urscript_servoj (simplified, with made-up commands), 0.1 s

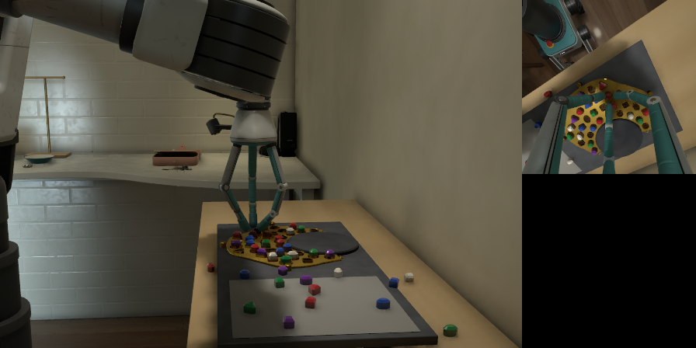R joints 76 -1 -93 105 73 -92 70, 397 206 42, 0 0 -100, 80 60 0, 17, tips 0 -15 200, 14 8 200, -12 7 200. Torso joints 336. Base. Camera 468 -741 301, -6 98 -17, 100 6 0
servoj([1.3258, -0.0213, -1.6239, 1.8349, 1.2734, -1.6039, 1.2178])
rq_move(230)
set_thumb([0.000, -0.015, 0.200])
set_index([0.014, 0.008, 0.200])
set_middle([-0.012, 0.007, 0.200])
set_torso([0.336])
set_base([0.000, 0.000, 0.0000])

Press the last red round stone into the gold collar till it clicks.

servoj([1.3279, -0.0265, -1.6202, 1.8232, 1.2764, -1.6046, 1.2110])
rq_move(245)
set_thumb([0.000, -0.010, 0.200])
set_index([0.010, 0.006, 0.200])
set_middle([-0.009, 0.004, 0.200])
set_base([0.000, 0.000, -0.0001])
